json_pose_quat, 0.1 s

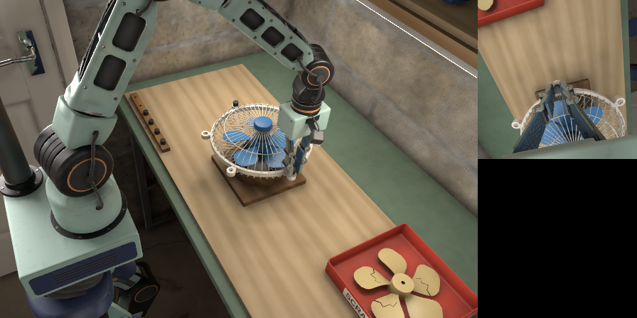R 497 -50 172, 0 0 -100, -100 0 0, 14. Base. Camera 6 -619 913, 36 61 -70, 88 -47 5
{"arm": {"position": [0.497, -0.050, 0.172], "rotation": [0.001, -0.707, 0.707, 0.000], "gripper": 0.014}, "base": [0.000, 0.000, 0.000]}

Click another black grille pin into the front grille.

{"arm": {"position": [0.497, -0.050, 0.162], "rotation": [0.000, -0.707, 0.707, 0.000], "gripper": 0.000}}
